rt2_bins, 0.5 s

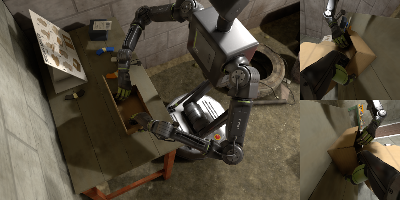R 505 -108 836, 60 15 -79, -8 99 13, 28, tips 15 25 125, 21 68 126, 4 68 125, -12 69 121, -27 71 109. L 492 108 856, 50 -14 -86, 3 99 -14, 27, tips 16 -25 124, 21 -67 125, 5 -67 125, -12 -69 122, -28 -70 109. Base. Camera 613 589 1995, -18 -45 -87, -91 41 -2

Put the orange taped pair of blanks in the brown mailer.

0 114 126 163 119 170 121 181 128 128 128 128 128 128 128 128 128 128 128 128 128 128 128 115 134 177 122 152 126 70 128 145 128 128 111 128 128 110 128 128 113 128 128 112 128 128 128 128
